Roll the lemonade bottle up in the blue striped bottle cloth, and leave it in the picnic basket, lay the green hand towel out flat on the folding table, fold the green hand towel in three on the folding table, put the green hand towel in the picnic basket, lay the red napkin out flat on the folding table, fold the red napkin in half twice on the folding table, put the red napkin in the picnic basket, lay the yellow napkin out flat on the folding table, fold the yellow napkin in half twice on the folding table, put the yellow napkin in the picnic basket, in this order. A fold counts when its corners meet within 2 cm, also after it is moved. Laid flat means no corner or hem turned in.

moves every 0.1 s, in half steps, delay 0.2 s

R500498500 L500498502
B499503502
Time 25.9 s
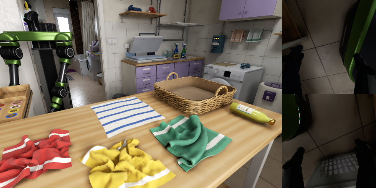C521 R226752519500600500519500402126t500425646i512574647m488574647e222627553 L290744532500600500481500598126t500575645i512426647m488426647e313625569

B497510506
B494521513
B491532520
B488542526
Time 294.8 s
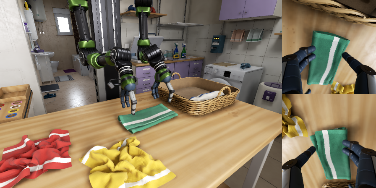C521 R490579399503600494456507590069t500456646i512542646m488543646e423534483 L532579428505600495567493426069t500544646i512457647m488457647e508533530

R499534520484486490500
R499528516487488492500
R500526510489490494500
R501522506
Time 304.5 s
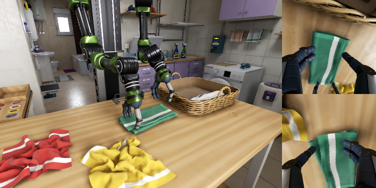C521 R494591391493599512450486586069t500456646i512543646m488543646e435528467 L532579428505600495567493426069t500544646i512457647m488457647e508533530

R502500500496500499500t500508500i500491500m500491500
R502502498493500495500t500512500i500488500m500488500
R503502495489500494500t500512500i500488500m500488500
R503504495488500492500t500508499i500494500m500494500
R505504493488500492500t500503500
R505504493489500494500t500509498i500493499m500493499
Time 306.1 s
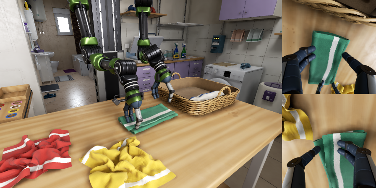C521 R495592389499600502450497586043t500469646i512530646m488530646e433529470 L532579428505600495567493426069t500544646i512457647m488457647e508533530

R500506502
R498508502
R498508502
R498508502
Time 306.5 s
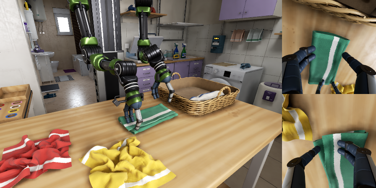C521 R495593389499600502450497586043t500469646i512530646m488530646e433529470 L532579428505600495567493426069t500544646i512457647m488457647e508533530

R498508502
R500508502
R500508502
R500508502
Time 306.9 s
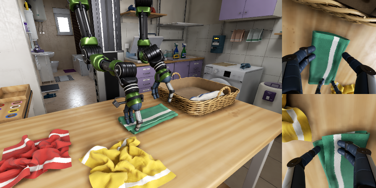C521 R495595389499600502450497586043t500469646i512530646m488530646e433529470 L532579428505600495567493426069t500544646i512457647m488457647e508533530

R498498502
hold
hold
hold
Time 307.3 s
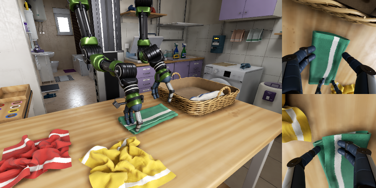C521 R495595389499600502450497586043t500469646i512530646m488530646e433529470 L532579428505600495567493426069t500544646i512457647m488457647e508533530

hold
hold
Rt500507500
Rt500517500
Rt500518500
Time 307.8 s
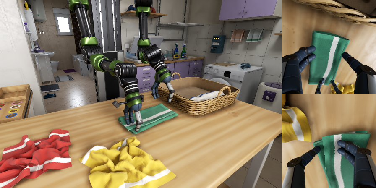C521 R495595389499600502450497586043t500469646i512530646m488530646e433529470 L532579428505600495567493426069t500544646i512457647m488457647e508533530

Rt500518498
Rt500513497
hold
hold
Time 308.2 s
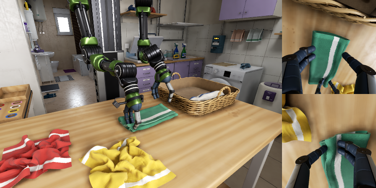C521 R495595389499600502450497586023t500489645i512530646m488530646e433529470 L532579428505600495567493426069t500544646i512457647m488457647e508533530

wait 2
Rt500501500
Rt500482502
hold
Rt500482501
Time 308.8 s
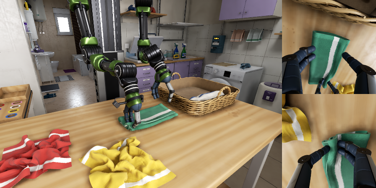C521 R495595389499600502450497586018t500494643i512530646m488530646e433529470 L532579428505600495567493426069t500544646i512457647m488457647e508533530

Rt500487500
hold
hold
hold
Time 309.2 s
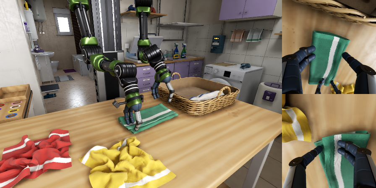C521 R495595389499600502450497586040t500473645i512530646m488530646e433529470 L532579428505600495567493426069t500544646i512457647m488457647e508533530

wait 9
R500498500505500503500 L500508500505502503500
R500496500509500505500 L499518496510506509500
R502494500511500506500 L501526494514508512500
R502496500513502508500 L503528493516510513500
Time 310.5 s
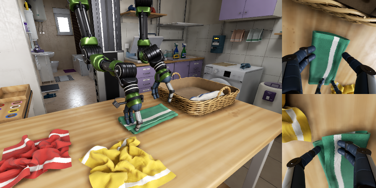C521 R495595389498600503450497586043t500470645i512530646m488530646e433529470 L532580428504600495567493426069t500544646i512457647m488457647e508533530

R502494498513502508500 L503530493518510513500
R500494500513500508500 L501530494516510513500
R500494500513500508500 L501530494516510513500
R500496500513500508500 L501528496516508513500
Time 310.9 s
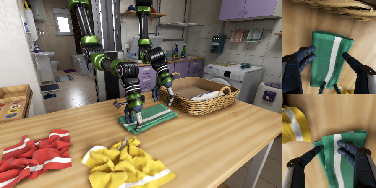C521 R495594389494599510450489586043t500470645i512530646m488530646e436527466 L532584427498600504563504423069t500544646i512457647m488457647e510531525

R500496500511500506500 L499518496512506510500
hold
L500502500
hold
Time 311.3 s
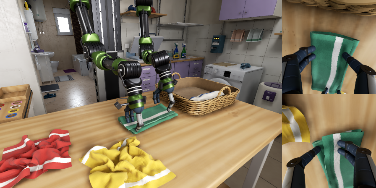C521 R496594389490598517451481585043t500470645i512530646m488530646e439524462 L532589426491599513559516421069t500544646i512457647m488457647e512529519

hold
hold
R498496502
hold
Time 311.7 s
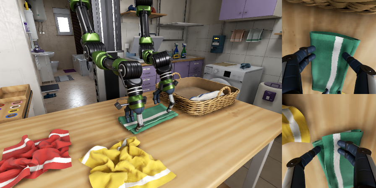C521 R496594389490598518451479585043t500470645i512530646m488530646e439524461 L532589426490599514558517421069t500544646i512457647m488457647e512529518

L498498502
hold
hold
hold
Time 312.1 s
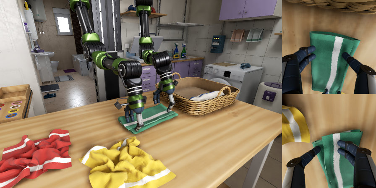C521 R495593388490598518451479585043t500470645i512530646m488530646e439524461 L532589426490599514558517421069t500544646i512457647m488457647e512529518

hold
R500500502 L500500502
L500504502
L500506502
L500506502
L498506502
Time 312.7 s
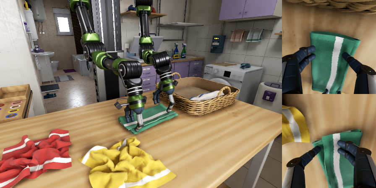C521 R495594389490598518451479585043t500470645i512530646m488530646e439524461 L532590426490599514558517421069t500544646i512457647m488457647e512529518

L498506502
L498508502
L500508502
L500508502
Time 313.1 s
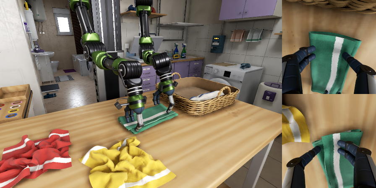C521 R496594389490598518451479585043t500470645i512530646m488530646e439524461 L532591426490599514558517421069t500544646i512457647m488457647e512529518

L500508502
L498508502
L498508502
L498506502
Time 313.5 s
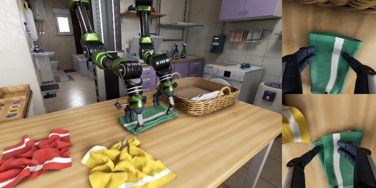C521 R496594389490598518451479585043t500470645i512530646m488530646e439524461 L532592426490599514558517421069t500544646i512457647m488457647e512529518

L500506502
L500508502
L500508502
L500510502t500501500
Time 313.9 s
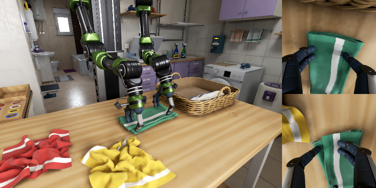C521 R496594389490598518451479585043t500470645i512530646m488530646e439524461 L532593426490599514558517421069t500544646i512457647m488457647e512529518

L498498502
Lt500502500
hold
hold
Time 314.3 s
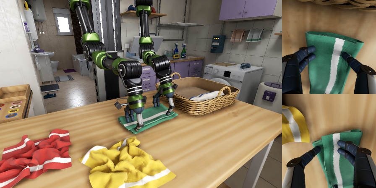C521 R495594389490598518451479585043t500470645i512530646m488530646e439524461 L532594426490599513558516421069t500543645i512457647m488457647e512529518

Lt500502500
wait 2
R498500502 L500500502
hold
R498502502
L500502502
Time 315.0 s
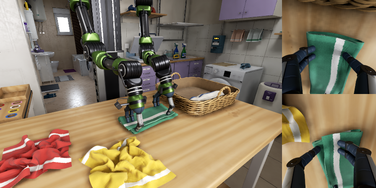C521 R495594389490598518451479585043t500470645i512530646m488530646e439524461 L532594426490599514558517421070t500544645i512457647m488457647e512529518

R498502502
hold
hold
R500500502
hold
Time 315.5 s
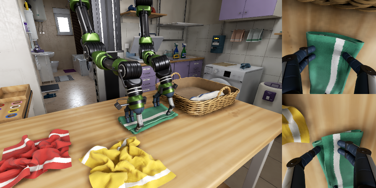C521 R495594389490598518451479585043t500470645i512530646m488530646e439524461 L532594426490599514558517421070t500544645i512457647m488457647e512529518

hold
L501500504
L503500504
L505500503
L507500503
L507500503
L507500505
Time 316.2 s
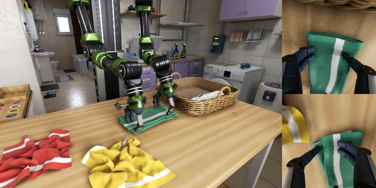C521 R495594389490598518451479585043t500470645i512530646m488530646e439524461 L532594426490599513558517420070t500544645i512457647m488457647e512529518

hold
L505500505
hold
hold
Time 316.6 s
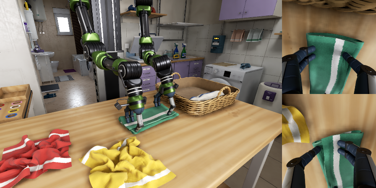C521 R495594389490598518451479585043t500470645i512530646m488530646e439524461 L533594426490599514558517420070t500544645i512457647m488457647e512529518

hold
hold
Ri500493500m500493500
hold
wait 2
